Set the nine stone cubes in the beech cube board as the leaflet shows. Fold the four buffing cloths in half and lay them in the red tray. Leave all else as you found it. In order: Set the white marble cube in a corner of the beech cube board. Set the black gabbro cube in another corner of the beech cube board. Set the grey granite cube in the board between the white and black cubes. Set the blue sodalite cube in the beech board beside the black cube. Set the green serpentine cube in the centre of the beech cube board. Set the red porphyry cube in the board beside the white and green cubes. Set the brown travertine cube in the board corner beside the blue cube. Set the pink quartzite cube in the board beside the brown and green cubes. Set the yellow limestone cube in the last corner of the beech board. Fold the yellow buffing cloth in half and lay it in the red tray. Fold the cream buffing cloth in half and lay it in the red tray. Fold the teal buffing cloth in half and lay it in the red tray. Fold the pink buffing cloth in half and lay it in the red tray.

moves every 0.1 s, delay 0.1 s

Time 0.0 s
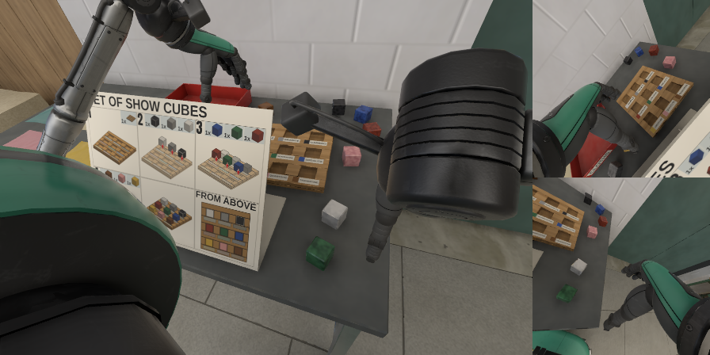C545 R534564295500600500564500577096t515488623i521606624m504606625r487607622l472604602e594512237 L474555370501600500436500423096t515512623i521394624m504394625r487393622l472396602e406557309 E540539

hold
E510497
E535489
E568479
E596470
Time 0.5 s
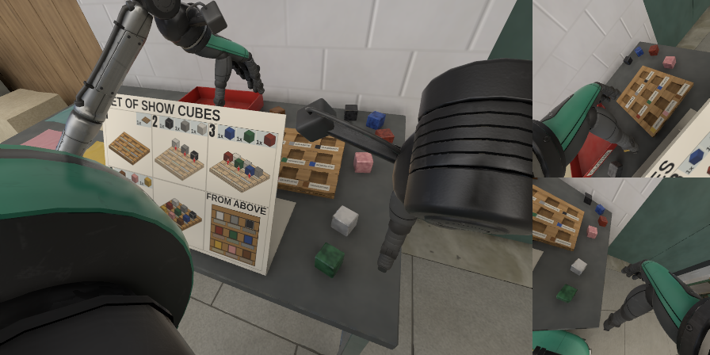C543 R539565292500600499570500572096t515488623i521606624m504606625r487607622l472604602e594513229 L485555371501600500430500429096t515512623i521394624m504394625r487393622l472396602e413558315 E545537

E608466
E600469
E573477
hold
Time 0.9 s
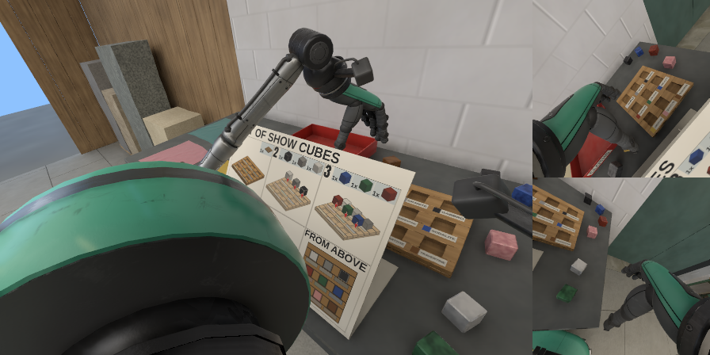C532 R562569267500600499594500535096t515488623i521606624m504606625r487607622l472604602e586517187 L547560361501600500406500465096t515512623i521394624m504394625r487393622l472396602e458562342 E570530

hold
hold
hold
hold
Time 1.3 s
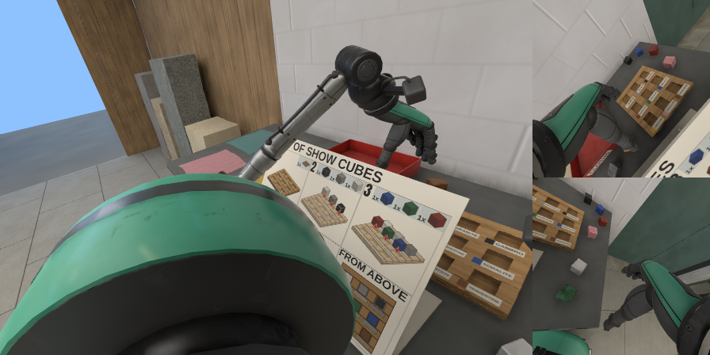C529 R566570261500600499596500526096t515488623i521606624m504606625r487607622l472604602e581518178 L560561356501600499403500474096t515512623i521394624m504394625r487393622l472396602e469563345 E575528

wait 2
E495501
E482502
E461503
E437505
E412507
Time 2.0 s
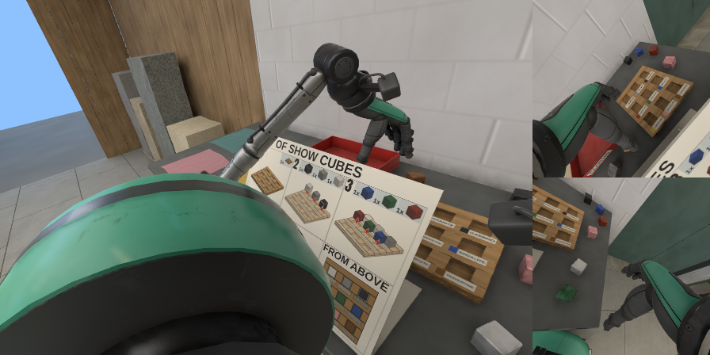C530 R563570265500600499595500533096t515488623i521606624m504606625r487607622l472604602e584518184 L551560360501600500405500468096t515512623i521394624m504394625r487393622l472396602e461563343 E571528

E388510
E368511
E350513
E337513
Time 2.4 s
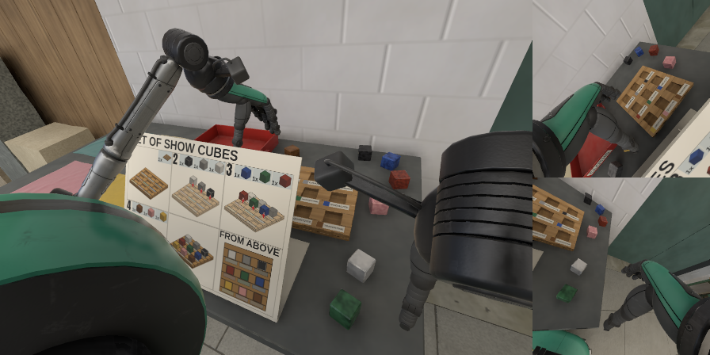C536 R535567293500600500566500575096t515488623i521606624m504606625r487607622l472604602e593515233 L477558368501600500434500425096t515512623i521394624m504394625r487393622l472396602e408560309 E541531

E327514
E322515
E321515
E325515
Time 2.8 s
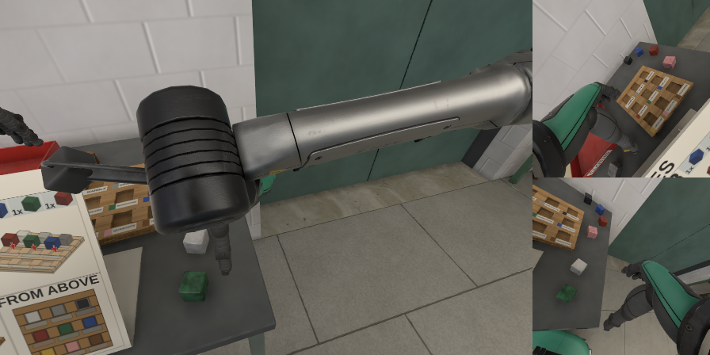C542 R487565301501600500507500600096t515488623i521606624m504606625r487607622l472604602e570513289 L395556327501600500493500400096t515512623i521394624m504394625r487393622l472396602e376558238 E504534

E333514
E345513
E361511
E381510
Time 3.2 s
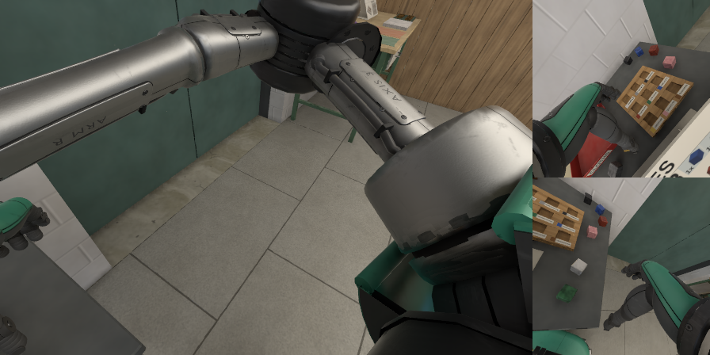C543 R439565275501600500438500578096t515488623i521606624m504606625r487607622l472604602e508513321 L354555232500600501562500421096t515512623i521394624m504394625r487393622l472396602e400558153 E461537

E403508
E428506
E454504
hold
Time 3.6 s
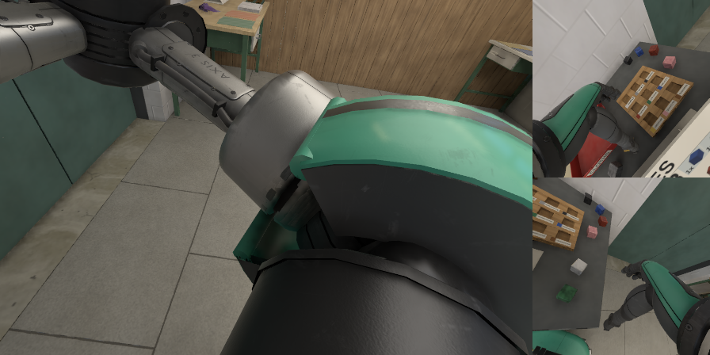C542 R423565241500600500408500539096t515488623i521606624m504606625r487607622l472604602e462513315 L369556163500600501592500460096t515512623i521394624m504394625r487393622l472396602e447558115 E433540

hold
hold
hold
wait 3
R500497500 L501497500
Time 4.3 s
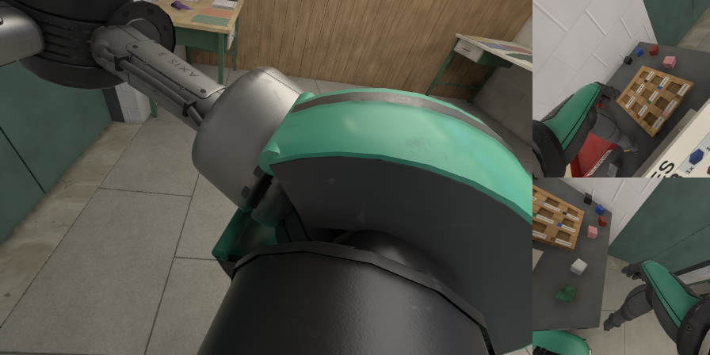C542 R423565237500600500406500534096t515488623i521606624m504606625r487607622l472604602e458513313 L372556156500600501594500465096t515512623i521394624m504394625r487393622l472396602e453558113 E430540

R501490500e504487499 L501490500e499495502
R501482500500500501500e507476498 L501481500500500501500e499487503
R501475500e508472498 L501474499e500480502
R502474500e508473499 L502474499e499477501
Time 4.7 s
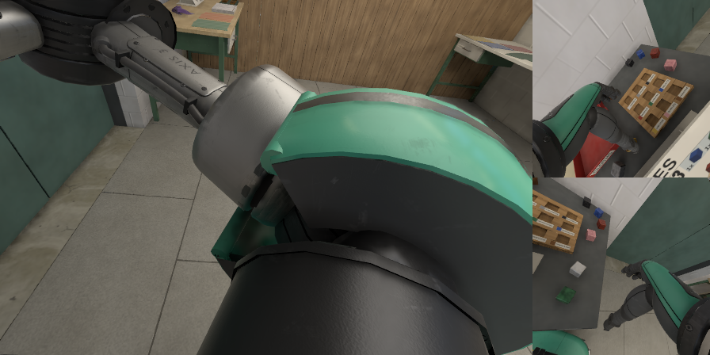C542 R421564237499600501406499534096t515488623i521606624m504606625r487607622l472604602e458513313 L371555157499600501594501465096t515512623i521394624m504394625r487393622l472396602e451560114 E430540

R501477500e507475499 L501478500e500478501
R500480501e506477499 L499481501e501479501
R499481501e506477499 L499480501e501479501
R499481500e506477498 L500480500e501479501
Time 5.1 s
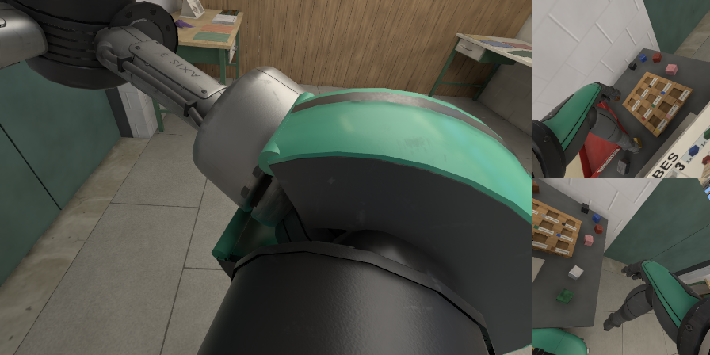C541 R418564239500600501406499534096t515488623i521606624m504606625r487607622l472604602e457512314 L367555158499600501594501465096t515512623i521394624m504394625r487393622l472396602e447560116 E430540

R500481500e505478499 L500482500e501481501
R500482500e505479499 L500483500e500481502
R500487501500500499500e504481499 L499486500500500499500e501484502
R500494501e502488499 Le501491503
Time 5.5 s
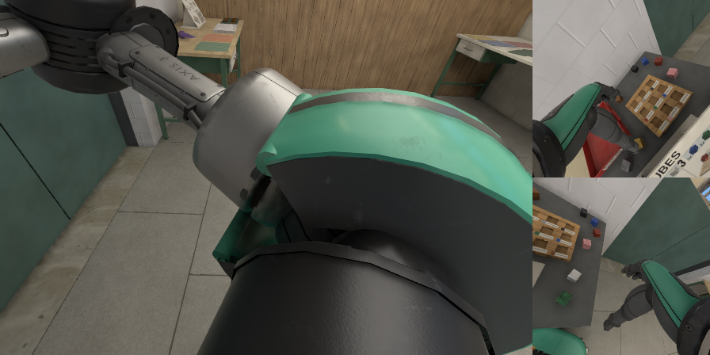C541 R414565240500600500406500534096t515488623i521606624m504606625r487607622l472604602e456511315 L365556159499600501594501466096t515512623i521394624m504394625r487393622l472396602e445561117 E430540

hold
hold
R499499500
hold
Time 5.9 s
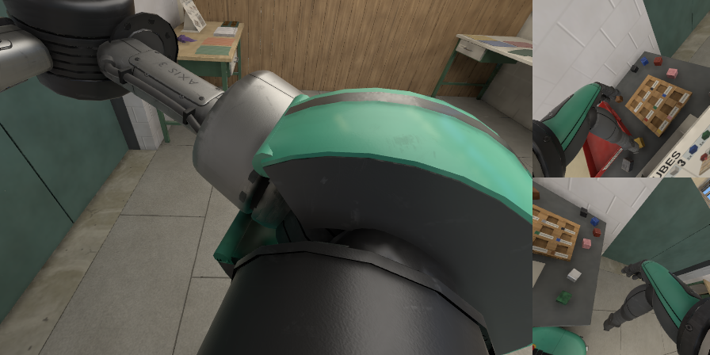C541 R414568240501600500406500534096t515488623i521606624m504606625r487607622l472604602e456511315 L364558159500600501594500465096t515512623i521394624m504394625r487393622l472396602e444562118 E430540

hold
R501499500 E512500
E538501
E572503
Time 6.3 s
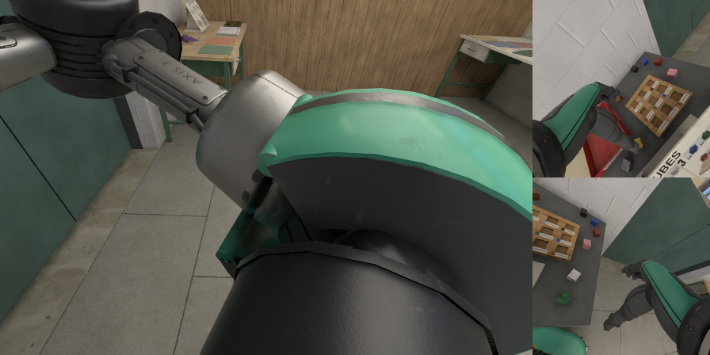C541 R414567241500600500406500535096t515488623i521606624m504606625r487607622l472604602e457511315 L363558160500600501594500465096t515512623i521394624m504394625r487393622l472396602e443561118 E430540

E603505
E621506
E623506
E606505
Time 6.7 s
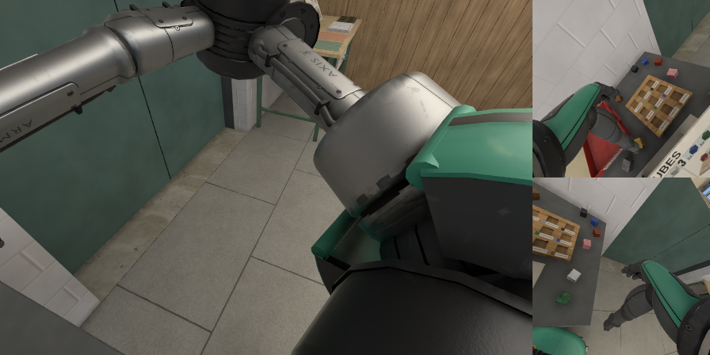C543 R428566276501600500431500572096t515488623i521606624m504606625r487607622l472604602e499510325 L347557226500600501569500428096t515512623i521394624m504394625r487393622l472396602e402561153 E456541

E575503
hold
hold
hold
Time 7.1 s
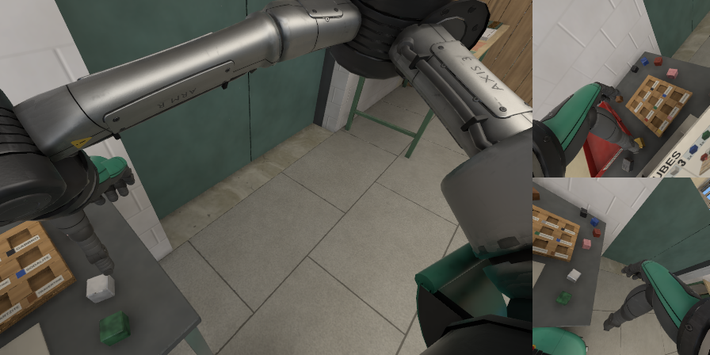C544 R447566296501600500457500590096t515488623i521606624m504606625r487607622l472604602e530509320 L354557273500600501543500410096t515512623i521394624m504394625r487393622l472396602e383560188 E474542

hold
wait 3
B500499501
B500497504
B501494509
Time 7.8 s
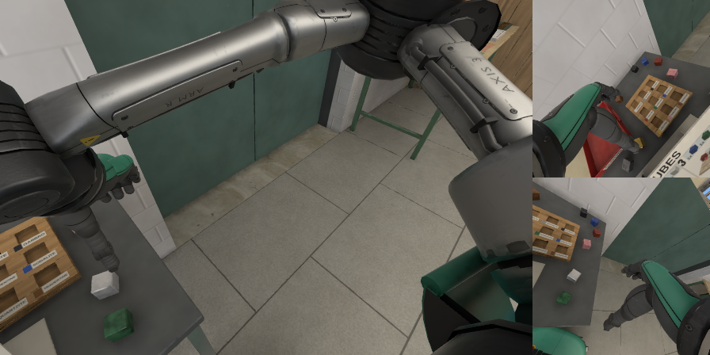C544 R448566297501600500458500591096t515488623i521606624m504606625r487607622l472604602e531509320 L355557275500600501542500409096t515512623i521394624m504394625r487393622l472396602e383560189 E475542

B501491514
B501487519
B501484524
B502481528
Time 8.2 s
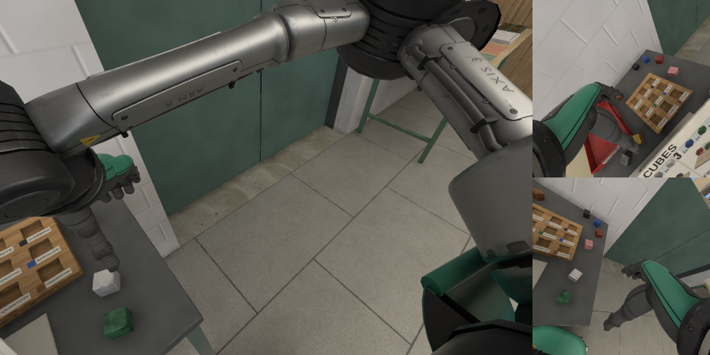C544 R448566297501600500458500591096t515488623i521606624m504606625r487607622l472604602e531509320 L355557275501600501542500409096t515512623i521394624m504394625r487393622l472396602e383560189 E475542

B503478532
B503474537
B503472542
B504469546
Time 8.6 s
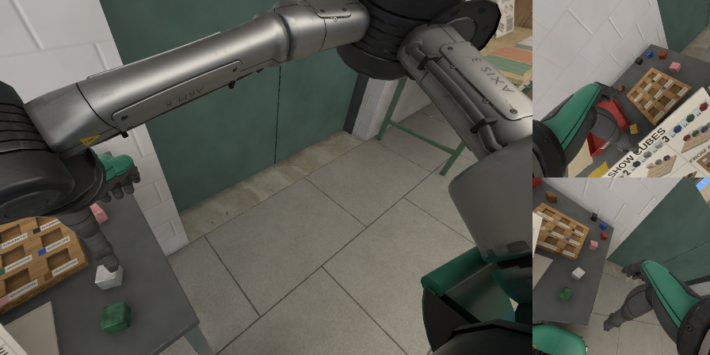C544 R448566297501600500458500591096t515488623i521606624m504606625r487607622l472604602e531509321 L355557275501600501542500409096t515512623i521394624m504394625r487393622l472396602e385560188 E475542

B504466549
B504464553
B505462557
B506459561
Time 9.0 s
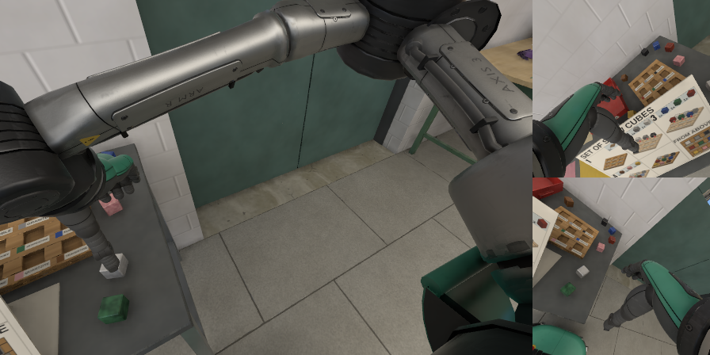C544 R448566297501600500458500591096t515488623i521606624m504606625r487607622l472604602e531509320 L355557275501600501542500409096t515512623i521394624m504394625r487393622l472396602e383560189 E475542

B506456564
B506454567
B507453570
B507451573
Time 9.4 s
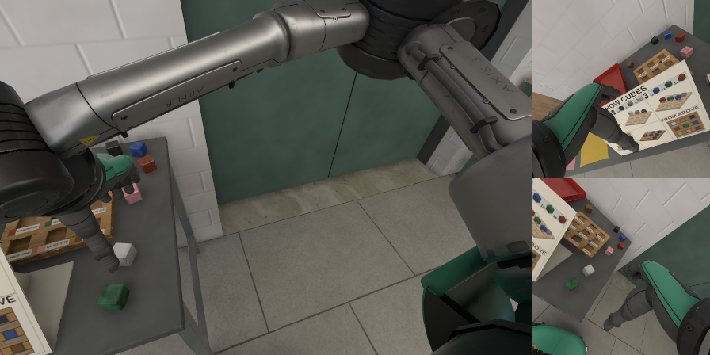C544 R448566297501600500458500591096t515488623i521606624m504606625r487607622l472604602e531509322 L355557275501600501542500409096t515512623i521394624m504394625r487393622l472396602e386560187 E475542

B507449576
B508448578
B509446579
B508445581
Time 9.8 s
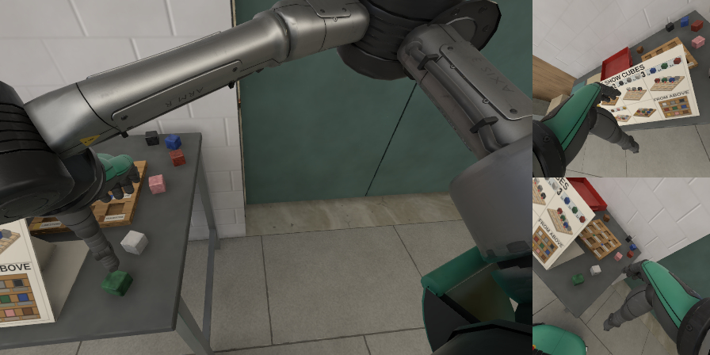C544 R448566297501600500458500591096t515488623i521606624m504606625r487607622l472604602e530509322 L355557275501600501542500409096t515512623i521394624m504394625r487393622l472396602e387560187 E475542

B508444583
B509443584
B509443585
B509443586
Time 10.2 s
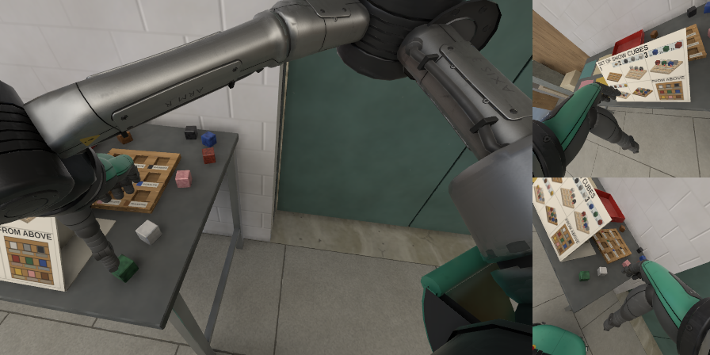C544 R448566297501600500458500591096t515488623i521606624m504606625r487607622l472604602e530509320 L355556275501600501542500409096t515512623i521394624m504394625r487393622l472396602e383560190 E475542

B509442586
B509441586
B509442586
B509442586
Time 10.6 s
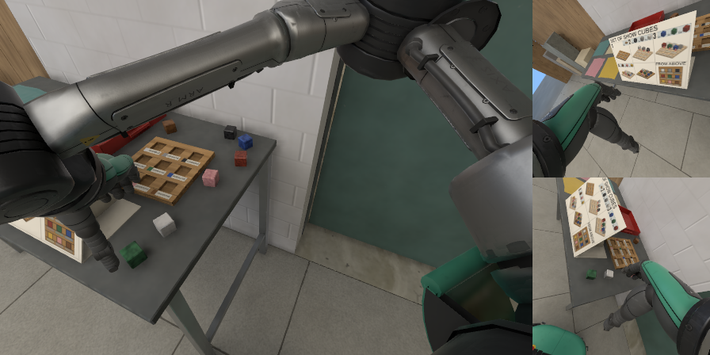C544 R448566297501600500458500591096t515488623i521606624m504606625r487607622l472604602e531509320 L355557275501600501542500409096t515512623i521394624m504394625r487393622l472396602e383560189 E475542

B509442586
B509443585
B509444583
B509445581
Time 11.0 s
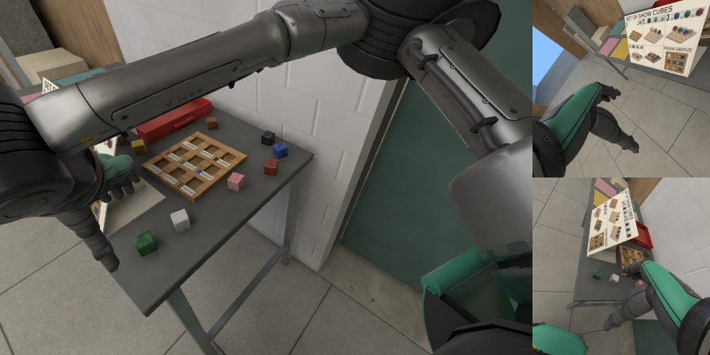C544 R448566297501600500458500591096t515488623i521606624m504606625r487607622l472604602e530509323 L355556275500600501542500409096t515512623i521394624m504394625r487393622l472396602e387560187 E475542

B508446580
B508448578
B507449576
B507451573
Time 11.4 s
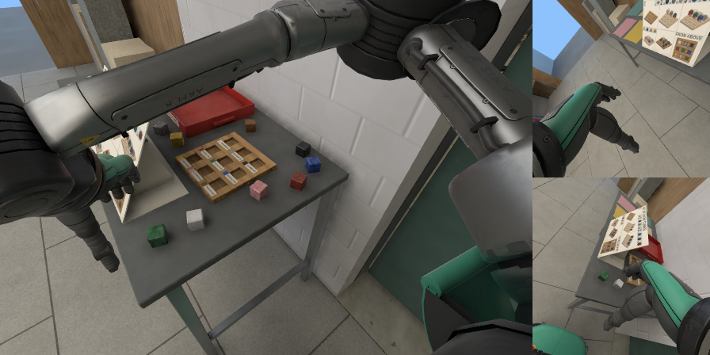C544 R448566297501600500458500591096t515488623i521606624m504606625r487607622l472604602e530509320 L355556275500600501542500409096t515512623i521394624m504394625r487393622l472396602e383560189 E475542

B507452571
B507454568
B506456565
B505459561
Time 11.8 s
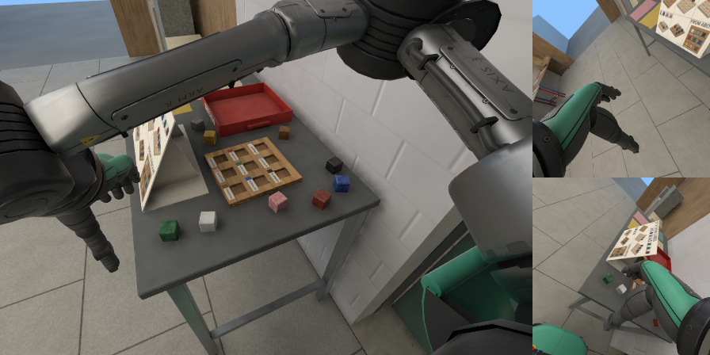C544 R448566297501600500458500591096t515488623i521606624m504606625r487607622l472604602e530509320 L355556275500600501542500409096t515512623i521394624m504394625r487393622l472396602e383560189 E475542

B505461558
B505463554
B504466550
B504469546
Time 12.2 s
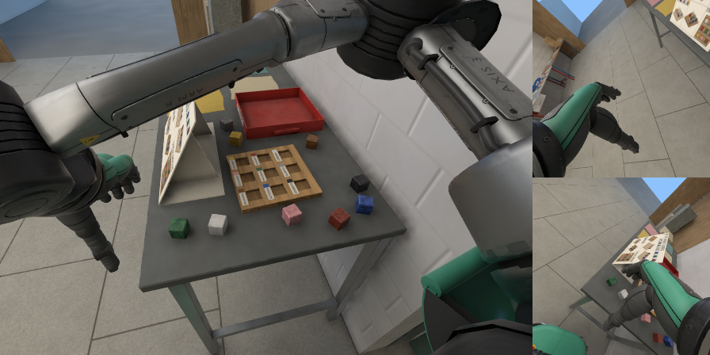C544 R448566297501600500458500591096t515488623i521606624m504606625r487607622l472604602e530509320 L355556275500600501542500409096t515512623i521394624m504394625r487393622l472396602e383560189 E475542

B503471542
L499500500 B503474538
B502478534
B502481529
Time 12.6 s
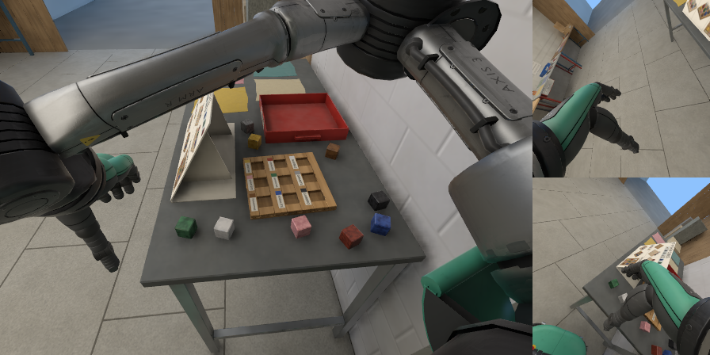C544 R448566297501600500458500591096t515488623i521606624m504606625r487607622l472604602e530509320 L355556275500600501542500409096t515512623i521394624m504394625r487393622l472396602e383560189 E475542

B502483524
B502486519
B501490515
B500493510
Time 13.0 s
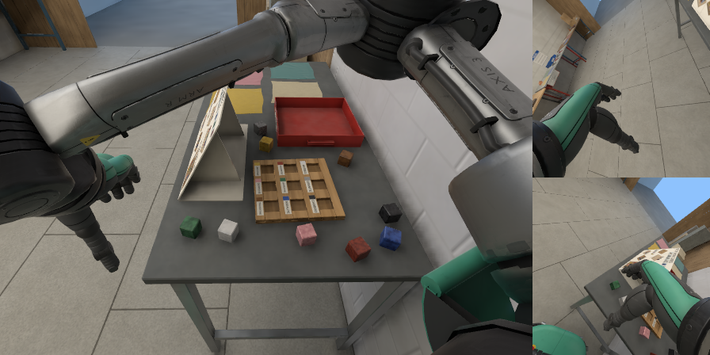C544 R448566297501600500458500591096t515488623i521606624m504606625r487607622l472604602e530509320 L355556275500600501542500409096t515512623i521394624m504394625r487393622l472396602e384560189 E475542

B500496506
hold
hold
hold
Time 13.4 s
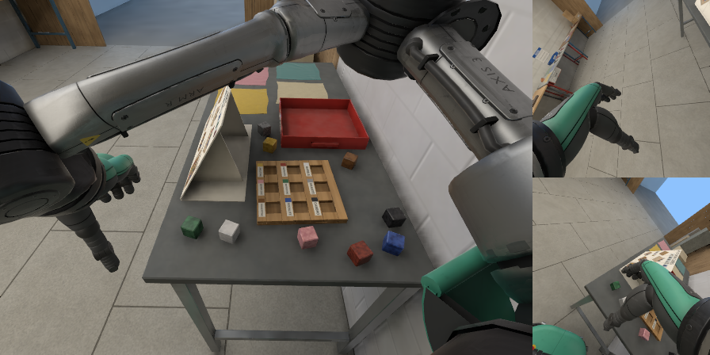C544 R448566297500600500458500591096t515488623i521606624m504606625r487607622l472604602e530509320 L355556275500600501542500409096t515512623i521394624m504394625r487393622l472396602e383560189 E475542

hold
hold
hold
B502502501
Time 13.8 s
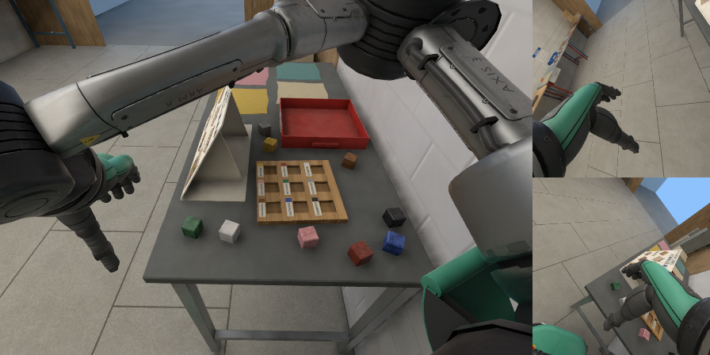C544 R448566297501600500458500591096t515488623i521606624m504606625r487607622l472604602e531509320 L355557275501600501542500409096t515512623i521394624m504394625r487393622l472396602e383560189 E475542

B509508505
B519515511
B527522515
B532526517
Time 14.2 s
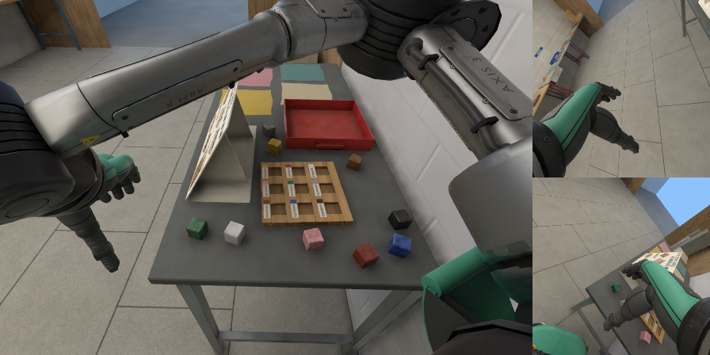C544 R447565297500600500458500591096t515488623i521606624m504606625r487607622l472604602e529509321 L355555275500600501542501409096t515512623i521394624m504394625r487393622l472396602e381560190 E475542

B533527518
B530525517
B523520514
B515512509
